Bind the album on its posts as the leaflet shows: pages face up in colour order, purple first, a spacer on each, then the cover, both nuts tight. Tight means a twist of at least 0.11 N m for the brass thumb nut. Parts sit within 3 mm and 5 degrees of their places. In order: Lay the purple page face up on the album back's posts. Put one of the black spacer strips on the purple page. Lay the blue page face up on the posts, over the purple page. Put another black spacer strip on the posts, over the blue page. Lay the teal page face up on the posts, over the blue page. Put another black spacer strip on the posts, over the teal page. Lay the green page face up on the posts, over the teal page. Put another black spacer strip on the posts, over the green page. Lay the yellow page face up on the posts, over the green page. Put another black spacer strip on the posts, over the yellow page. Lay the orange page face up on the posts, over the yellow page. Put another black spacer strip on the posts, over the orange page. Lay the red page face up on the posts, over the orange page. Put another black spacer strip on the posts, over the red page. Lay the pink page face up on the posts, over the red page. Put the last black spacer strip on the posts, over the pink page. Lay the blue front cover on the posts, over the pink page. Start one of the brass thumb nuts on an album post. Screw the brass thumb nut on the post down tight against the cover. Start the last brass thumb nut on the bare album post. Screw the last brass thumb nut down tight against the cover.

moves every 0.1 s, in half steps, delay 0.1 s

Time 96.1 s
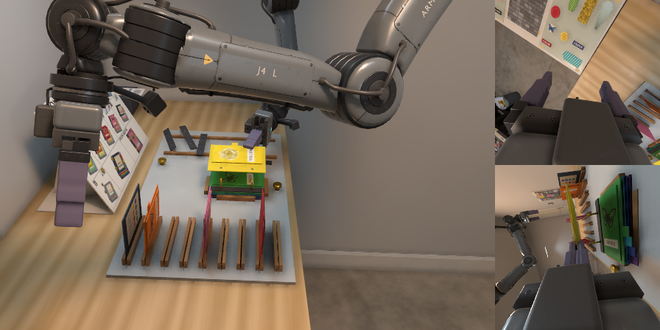C529 R507644532464516408500599517004e528555602 L452585367490593464470531590094e542555404

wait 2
R500508500
R499518502
R500528500
R500534500
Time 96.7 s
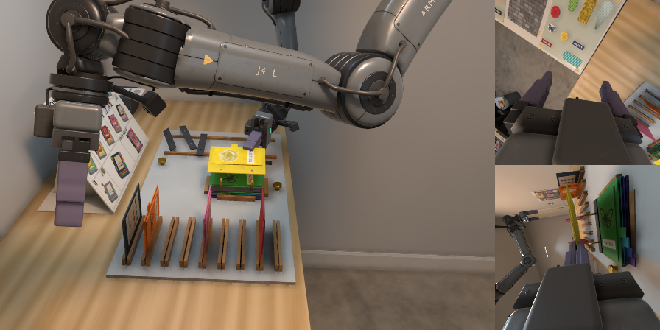C529 R507646532465516408500599517004e529556600 L452585367490593464470531590094e542555404

R500528500
R500522500502500499500
R500518500509500499500
R499516498513500500500
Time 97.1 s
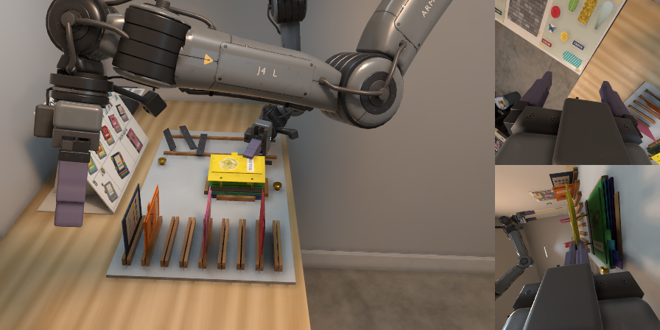C529 R507653532465517408500598518004e532561595 L452585367490593464470531590094e542555404

R498512499512500502500
R501510498508500500500
hold
hold
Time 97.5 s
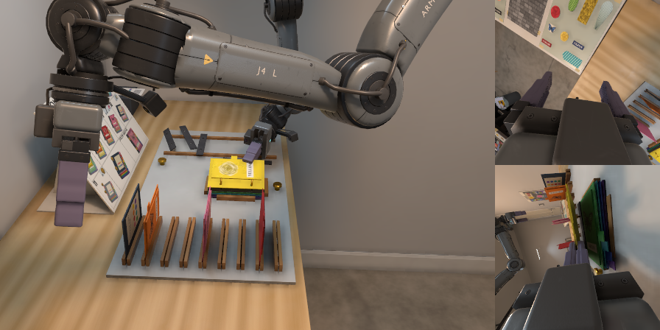C529 R507655532465524410500597526004e530560596 L452585367490593464470531590094e542555404

hold
hold
hold
hold
hold
R500500500500500500525
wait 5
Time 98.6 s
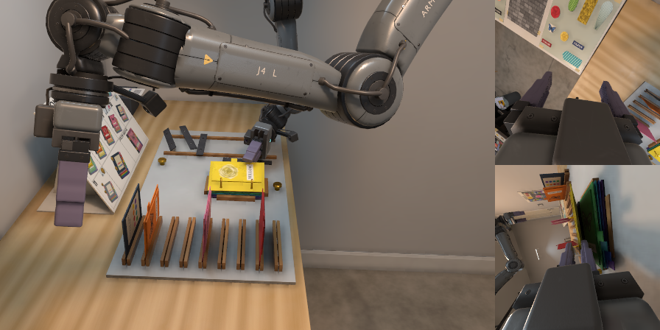C529 R507655531465524410500597526024e530560596 L452585367490593464470531590094e542555404

hold
R501498504
R500498513
R497492524504496501500
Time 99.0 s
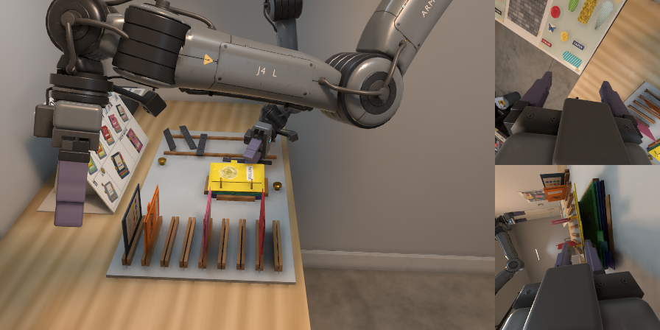C529 R507655533465524410500597526029e530559597 L452585367490593464470531590094e542555404

R493486538507492504500e470478529
R480480546515482511500e437462541
R471480546526466516500
R460484548537454524500
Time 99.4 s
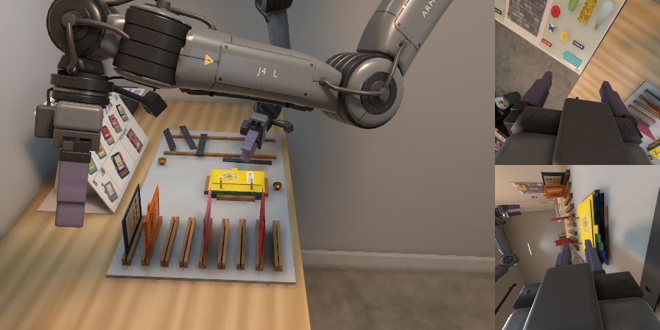C529 R505652540473531409492594534029e523554602 L452585367490593464470531590094e542556404

R459492550546446529500
R463498551549442530500
R461502553550440528500
R461506553552438528500
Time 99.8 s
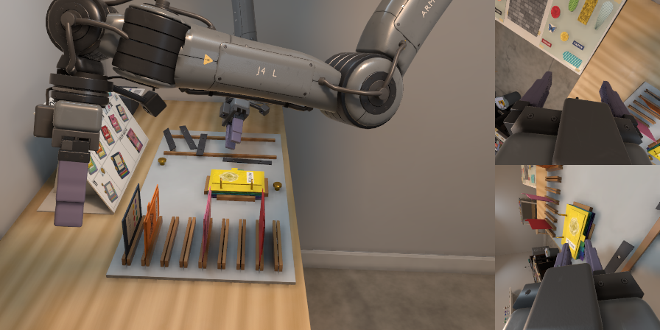C529 R496650551498558419456573553029e497534612 L452585367490593464470531590094e542555404

R461508553551438530500
R458508554549438530500
R456508555550438528500
R451510556551438530500
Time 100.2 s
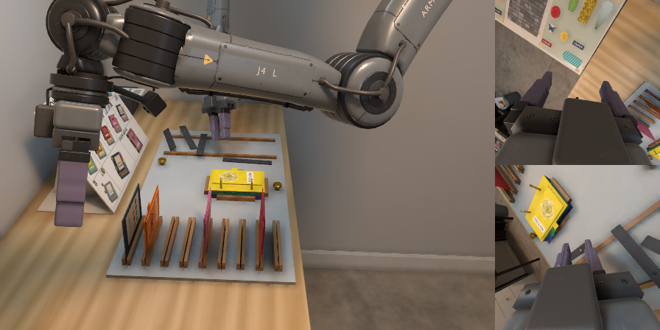C529 R486652565513588454416534543029e484517614 L452585367490593464470531590094e542555404

R449512556551438530500
R450516554548444527500
R450520547540452525500
R460522536530466518500e479516475
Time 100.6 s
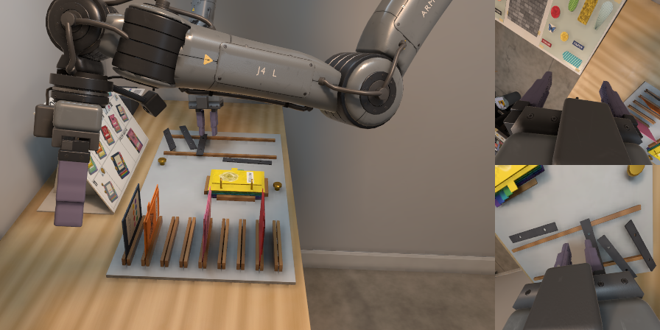C529 R475655577504600491401505511029e480516611 L452585367490593464470531590094e542555404

R475518521518480510500
R485512508509490505500
hold
hold
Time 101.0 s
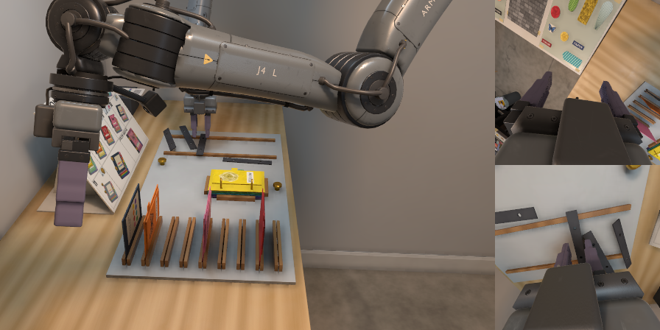C529 R472658580500600500400500501029e477518608 L452585367490593464470531590094e542555404

hold
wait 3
R501512504
R501524509
R501534509
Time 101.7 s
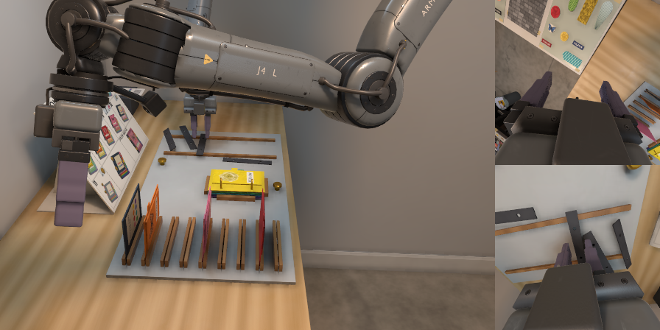C529 R472660581500600500400500501029e477520607 L452585367490593464470531590094e542555404

R500538506
R501528502
R500516500
hold
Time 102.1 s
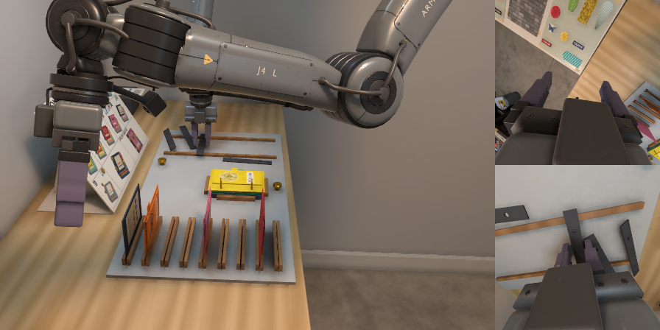C529 R472666582500600500400500501029e477524604 L452585367490593464470531590094e542555404

hold
hold
R499500502500500500471
hold
hold
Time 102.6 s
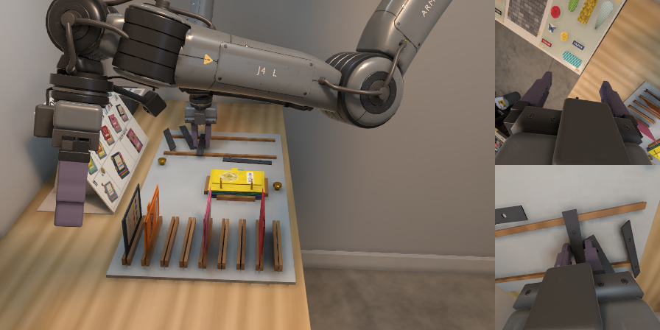C529 R472667582500600500400500501029e477525604 L452585367490593464470531590094e542555404

hold
R501498498
R502484494500502500500
R504466487500506500500
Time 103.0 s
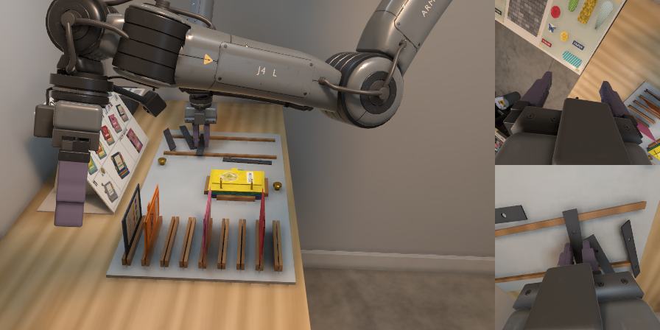C529 R472667582500600500400500501021e477525604 L452585367490593464470531590094e542555404

R516446463500522500500
R526438437500538500500
R536448411500556500500e494490500
R541464393500572500500
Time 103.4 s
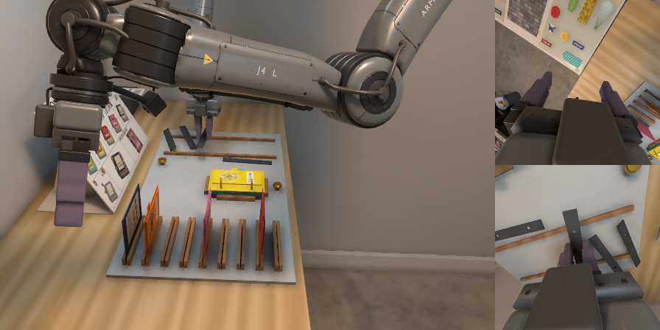C529 R476655572500600500403500523021e478518608 L452585368490593464470531590094e542555404

R547482382500580500500
R549494381500582500500
R550498379500582500500e487562441
R549500381500582500500e491566434
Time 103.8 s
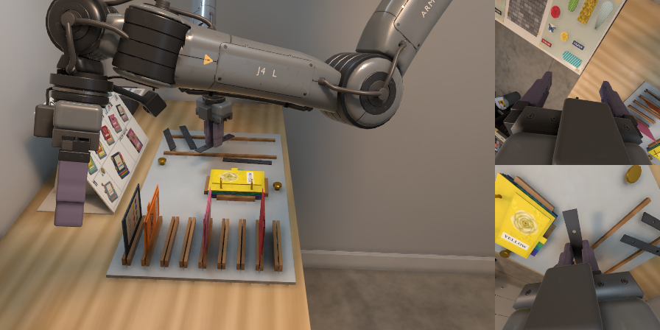C529 R486651546500600500433499574021e475529598 L452585367490593464470531590094e542555404

R549502381500580500500e499572429
R548506385501576498500e508574425
R539512401500562500500e513566431
R530516423500544500500e516552442
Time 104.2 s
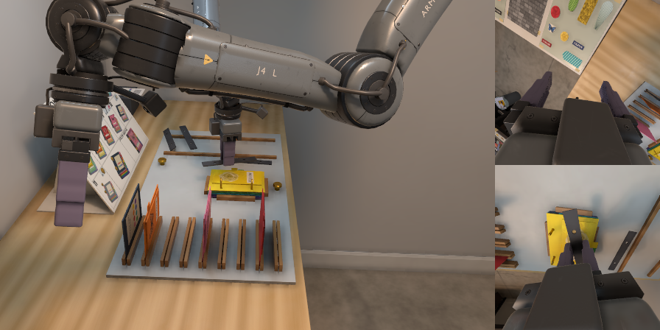C529 R496652520500600500484500599021e476545582 L452585367490593464470531590094e542555404

R520514456500526500500e513532464
R508510480
R502506494498502499500
hold
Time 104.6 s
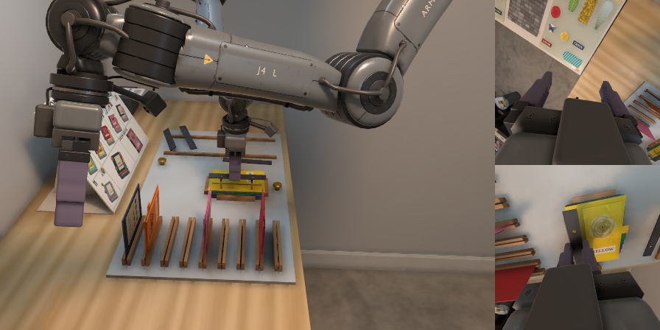C529 R499655512500600501501499600021e478549577 L452585367490593464470531590094e542555404

hold
hold
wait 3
R498502501
R497502503502502501500
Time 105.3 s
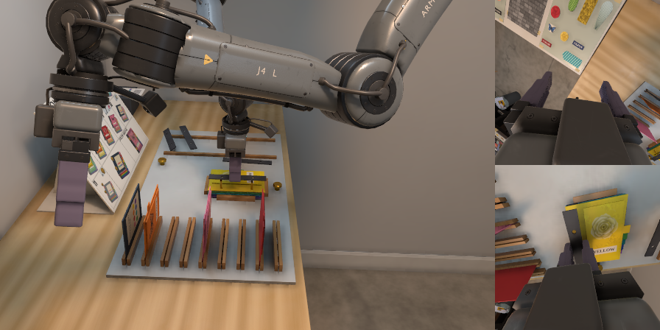C529 R499655512500600500501500600021e478549577 L452585367490593464470531590094e542555404

R497504503
R498510501
R498522501
R500530500
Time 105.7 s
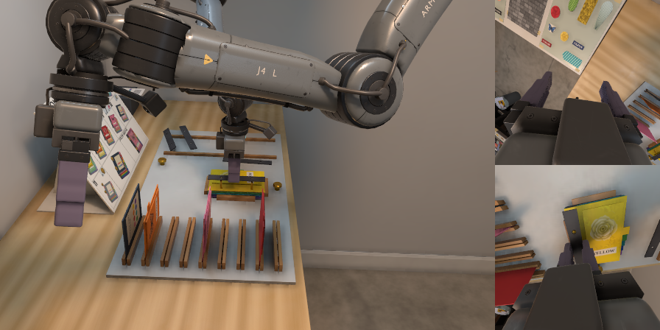C529 R499657512500600501502499600021e478550577 L452585367490593464470531590094e542555404

R501526498
R500524500
R500512500
hold
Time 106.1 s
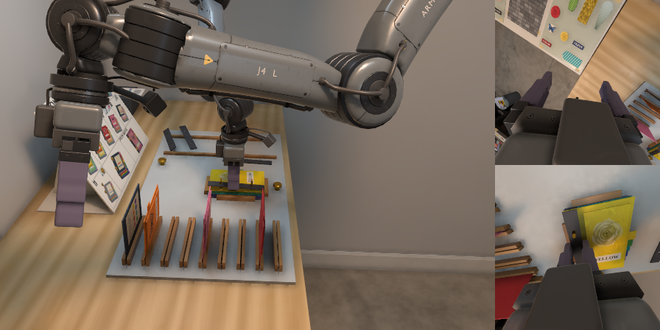C529 R499662512500600501502499600021e479551575 L452585367490593464470531590094e542555404

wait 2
R500498500500500500510
R500500500500500500508
hold
R500500500
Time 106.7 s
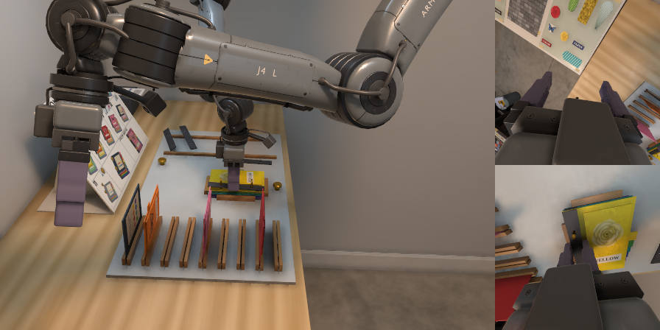C529 R499662512500600501502499600021e479551576 L452585367490593464470531590094e542555404

hold
hold
R500496500
R500482500
R498462499498496501500e486484510
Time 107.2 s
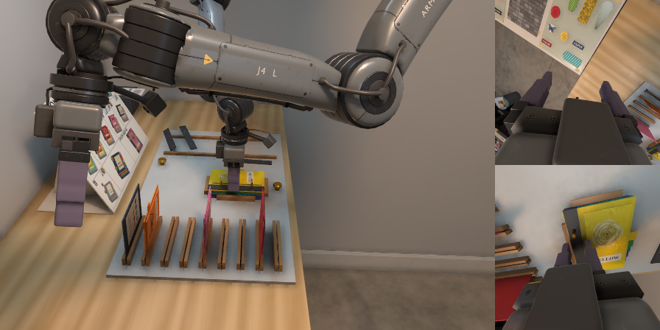C529 R499662512500600500502500600029e479551576 L452585367490593464470531590094e542555404

R492434493497484503500e477472514
R481414486496472505500e471466514
R468412475494458506500e467462507
R454424465491446510500e463462499
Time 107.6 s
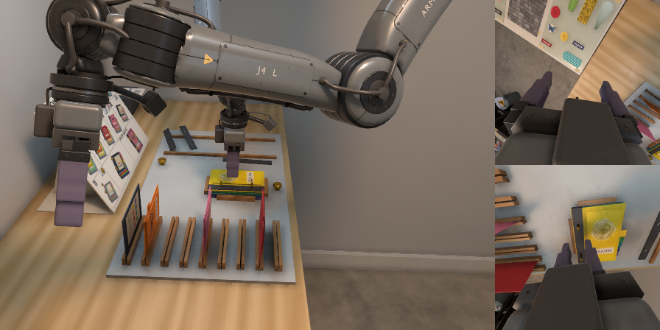C529 R496646510497600497486502599029e473544579 L452585367489593464470531590094e542555404

R445444454490438512500e463464491
R444462449490436512500e469468486
R444478445489436509500e471472485
R440488442488436511500e474476482
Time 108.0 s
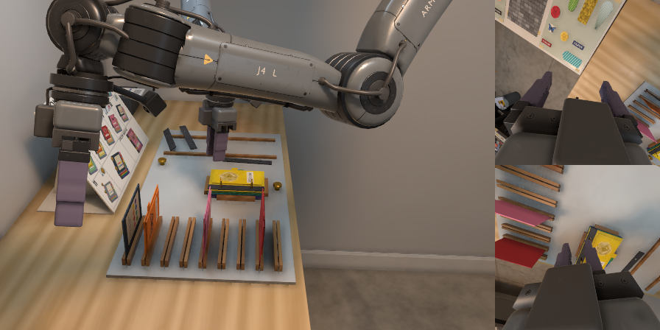C529 R484635500493599487443507582029e466537577 L452585367489593464470531590094e542555404

R439494439488436511500e477478478
R439498439488436511500e479480475
R436498436488436511500e476482468
R438500435488438511500e479486460
